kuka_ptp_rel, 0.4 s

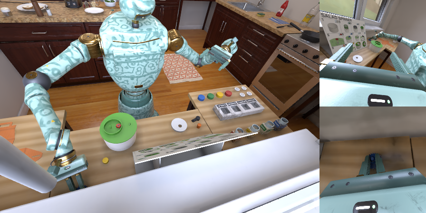R joints 95 51 -92 74 -121 41 14, 745 -355 829, 70 12 -70, 17 -99 -1, 16. L joints 4 50 53 124 -74 88 -54, 394 338 1084, 48 -87 -7, -86 -49 14, 110. Torso joints 197. Camera 934 -152 1459, -61 26 -75, 31 95 8

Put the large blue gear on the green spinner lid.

R: PTP_REL {A1 6.42, A2 7.54, A3 0.65, A4 14.63, A5 -2.95, A6 8.95, A7 0.80}
R: GRIP(0.0)
